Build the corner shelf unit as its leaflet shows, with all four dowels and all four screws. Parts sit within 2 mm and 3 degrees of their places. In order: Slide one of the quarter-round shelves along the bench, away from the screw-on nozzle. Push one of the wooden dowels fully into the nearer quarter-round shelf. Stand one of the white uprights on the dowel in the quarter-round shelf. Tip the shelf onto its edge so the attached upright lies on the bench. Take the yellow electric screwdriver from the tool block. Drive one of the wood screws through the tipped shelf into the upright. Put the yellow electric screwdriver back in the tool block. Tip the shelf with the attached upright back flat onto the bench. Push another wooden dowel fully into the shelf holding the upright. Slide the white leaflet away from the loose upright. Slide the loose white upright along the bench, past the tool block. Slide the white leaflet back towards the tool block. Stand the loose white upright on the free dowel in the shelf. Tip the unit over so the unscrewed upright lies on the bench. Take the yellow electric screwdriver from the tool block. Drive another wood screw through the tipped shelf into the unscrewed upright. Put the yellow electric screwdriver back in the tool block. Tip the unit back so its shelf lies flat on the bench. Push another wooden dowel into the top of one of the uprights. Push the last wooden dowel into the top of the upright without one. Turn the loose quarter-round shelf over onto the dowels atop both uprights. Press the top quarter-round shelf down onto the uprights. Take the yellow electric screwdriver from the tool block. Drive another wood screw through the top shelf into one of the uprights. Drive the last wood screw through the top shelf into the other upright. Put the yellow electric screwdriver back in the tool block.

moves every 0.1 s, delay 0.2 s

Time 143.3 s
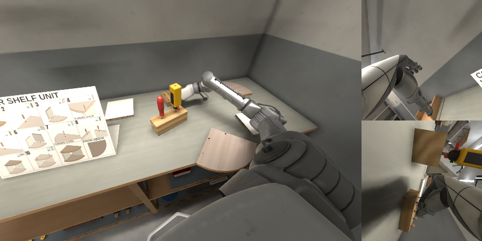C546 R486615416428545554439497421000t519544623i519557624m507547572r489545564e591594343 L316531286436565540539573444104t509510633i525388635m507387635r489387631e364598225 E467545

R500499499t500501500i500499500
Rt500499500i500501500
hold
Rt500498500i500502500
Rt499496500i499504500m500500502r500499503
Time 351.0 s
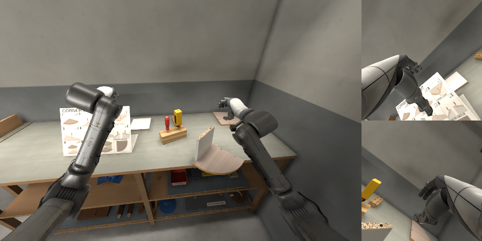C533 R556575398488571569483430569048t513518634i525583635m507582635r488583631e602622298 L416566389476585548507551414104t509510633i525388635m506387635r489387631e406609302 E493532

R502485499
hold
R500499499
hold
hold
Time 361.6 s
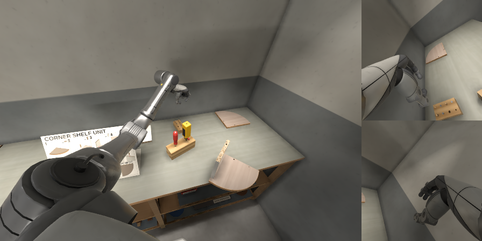C541 R649560329535580549536440571048t513518634i525583635m507582635r488583631e632604233 L501618435507600506415509449017t516474622i518429624m507453580r489457571e444604347 E531540

L497552501t501495500
L499552499t500497499i500503498m500500499
L500550498t501498500i500500499m500499500
L500546499m500499500
L499536499m500500501
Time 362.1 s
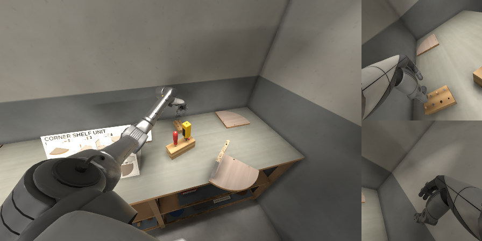C541 R649560329535580549536440571048t513518634i525583635m507582635r488583631e632604233 L499644436506600502413506452009t517468622i519432624m507453580r489457571e445609344 E531540

L500524498
L500511498
hold
hold
hold
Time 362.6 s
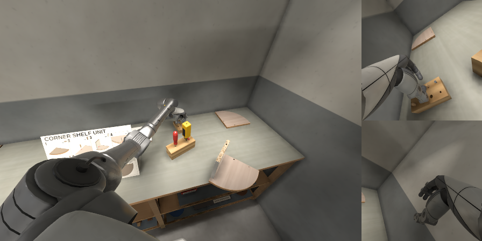C541 R649560329535580549536440571048t513518634i525583635m507582635r488583631e632604233 L499661436506600503413506451008t517467622i519432623m507453581r489457571e447612342 E531540

hold
hold
L500498499
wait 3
L501504499
L502510500500499501500
L501512500
L500511499
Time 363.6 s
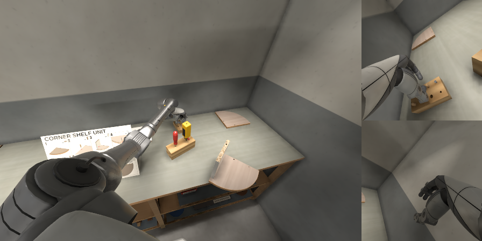C540 R649560329535580549536440571048t513518634i525583635m507582635r488583631e632604233 L499661437506600503413506451008t517467622i519432623m507453581r489457571e448612342 E531540

L500509498
L500507498
L500504499
L500502499
hold
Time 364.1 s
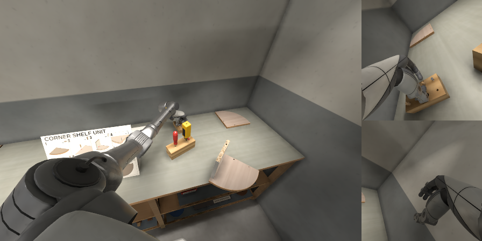C541 R649560329535580549536440571048t513518634i525583635m507582635r488583631e632604233 L500667437505600503413505451008t517467622i519432623m507453581r489457571e450613342 E531540

hold
hold
L499499498t501496500i500503501
Lt501495500i500504501
Lt501495500i500505500
Lt501495500i501506500
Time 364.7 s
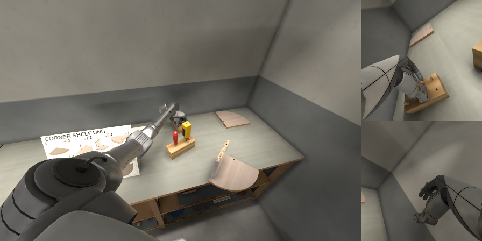C540 R649560329535580549536440571048t513518634i525583635m507582635r488583631e632604233 L500668437505600503413505451006t517465622i519433624m507453581r489457571e450613342 E531540

Lt501495500i501506500
Lt501495500i501505500
Lt500499500i500501499
Lt500497498i500504497m500500498r500500499
Lt501494497i501507496m500500496r500500497
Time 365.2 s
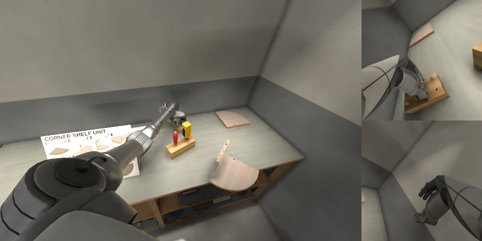C540 R649560329535580549536440571048t513518634i525583635m507582635r488583631e632604233 L500668437505600503413506451000t518459623i519439625m507453581r489457571e450613342 E531540

Lt501494497i501506497
Lt500494498m500500496r500500497
Lt500494498m500500497r500500497
Lt500495499m500500497r500500497
Lm500500497r500500497
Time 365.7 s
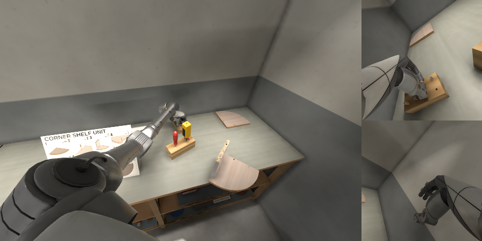C541 R649560329535580549536440571048t513518634i525583635m507582635r488583631e632604233 L500668437505600503413505451000t518459622i519440623m507453576r490456568e450613342 E531540

hold
L500495499t500494498m500500497r500499497
L500489499
L499482499t500494498m500500497r500499497
L499478498
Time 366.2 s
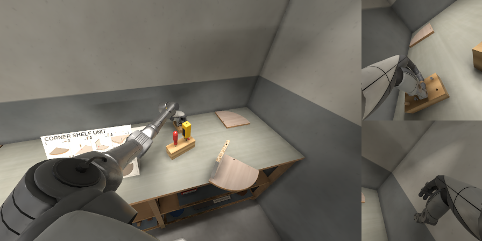C541 R649560329535580549536440571048t513518634i525583635m507582635r488583631e632604233 L500667437505600503413505451000t518459622i519440623m507453571r489456563e449612342 E531540

L500470498e500496503
L500459498t500494498m500499498r499498499e499494505
L500451499e498489508
L499449499
L500447498
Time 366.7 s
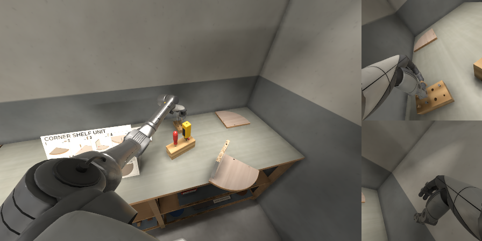C541 R649560329535580549536440571048t513518634i525583635m507582635r488583631e632604233 L500651437505600503413506451000t518459622i519439623m507452568r489454560e447612342 E531540

L500447498
L500448499
L500451499
L500459499
L500470498
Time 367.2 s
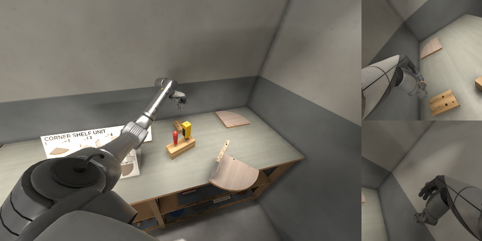C540 R649560329535580549536440571048t513518634i525583635m507582635r488583631e632604233 L500624437505600503413506451000t518459622i519439623m507452568r489453560e445604347 E531540

L499481498
hold
hold
hold
hold
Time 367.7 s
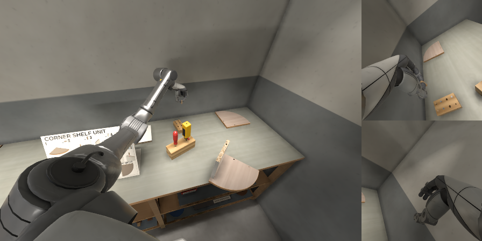C540 R649560329535580549536440571048t513518634i525583635m507582635r488583631e632604233 L500613437505600503413505451000t518459622i519439623m507452568r489453560e445598351 E531540

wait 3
B497497499
B487491498
L501498497 B473482496
B463475494
B459471493
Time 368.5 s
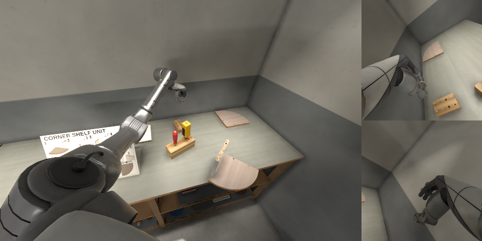C541 R649561328535580549536441572048t513518634i525583635m507582635r488583631e632604227 L500615435505600502413505451000t518459622i519439623m507452568r489453560e445598345 E531540

B460472493
B468478495
B481487497
hold
hold
